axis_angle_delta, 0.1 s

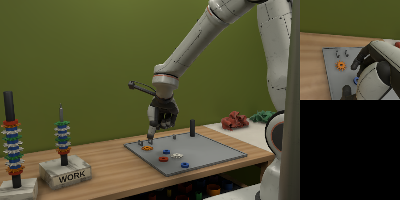R 624 102 91, 12 17 -98, 81 -59 0, 30, tips 23 31 157, 23 102 158, 9 62 105, -14 57 93, -30 55 85. Base. Camera -384 588 448, 89 -42 -19, -43 -90 -1

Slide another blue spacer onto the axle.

position: 0.5 -4.2 -2.5; rotation: -0.01 0.01 -1.00 4.0; gripper: 3.0; thumb: -0.1 -0.1 0.0; index: 0.0 0.0 0.0; middle: 0.0 0.1 -0.1; ring: 0.0 0.0 0.0; little: 0.0 0.1 -0.1
base: 0.0 0.0 0.0
